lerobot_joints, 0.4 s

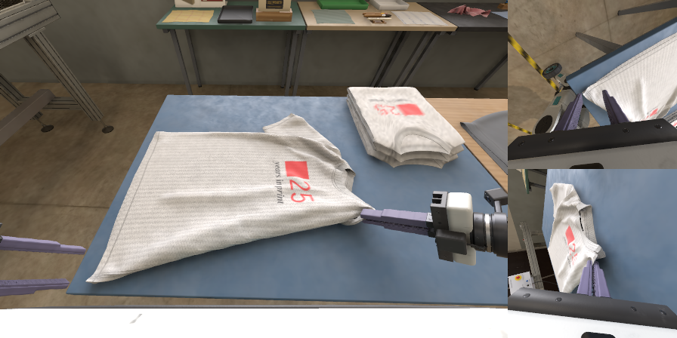R joints 83 107 -116 130 -57 28 -149, 335 -270 49, 43 65 -63, -49 -42 -77, 3. L joints 97 125 -106 133 107 -73 -105, 224 362 66, 15 -46 -88, 93 -24 28, 49. Torso joints 323. Base. Head 0 53. Camera 144 0 484, 61 0 -80, 0 -100 0
{"right_j1.pos": 83.5, "right_j2.pos": 106.9, "right_j3.pos": -116.0, "right_j4.pos": 130.0, "right_j5.pos": -56.7, "right_j6.pos": 27.7, "right_j7.pos": -149.5, "right_grip.pos": 3, "left_j1.pos": 97.3, "left_j2.pos": 125.4, "left_j3.pos": -106.4, "left_j4.pos": 132.7, "left_j5.pos": 106.7, "left_j6.pos": -73.4, "left_j7.pos": -105.0, "left_grip.pos": 38, "t1.pos": 322.9, "forward.pos": 0.0, "left.pos": 0.0, "turn_left.pos": 0.0, "pan.pos": -0.1, "tilt.pos": 52.7}

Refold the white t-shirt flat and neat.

{"right_j1.pos": 83.4, "right_j2.pos": 106.9, "right_j3.pos": -115.9, "right_j4.pos": 130.0, "right_j5.pos": -56.7, "right_j6.pos": 27.7, "right_j7.pos": -149.4, "right_grip.pos": 4, "left_j1.pos": 94.7, "left_j2.pos": 114.7, "left_j3.pos": -102.4, "left_j4.pos": 136.0, "left_j5.pos": 98.4, "left_j6.pos": -73.5, "left_j7.pos": -83.0, "left_grip.pos": 41, "t1.pos": 322.9, "forward.pos": 0.0, "left.pos": 0.0, "turn_left.pos": 0.0, "pan.pos": -0.1, "tilt.pos": 52.7}
